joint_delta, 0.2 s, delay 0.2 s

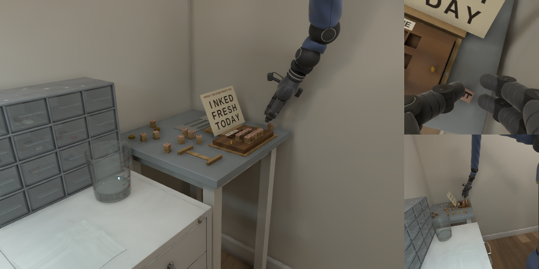R joints 29 126 -137 101 31 -3 -156, -196 -1005 66, 16 -47 -87, -71 -67 23, 17, tips 0 -20 177, 15 19 178, -15 19 178. Torso joints 678. Base. Camera 445 -89 409, -34 -87 -36, -93 37 -1

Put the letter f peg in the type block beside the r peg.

R520484482494505483502504t500498500i500502500m500502500 B500500500
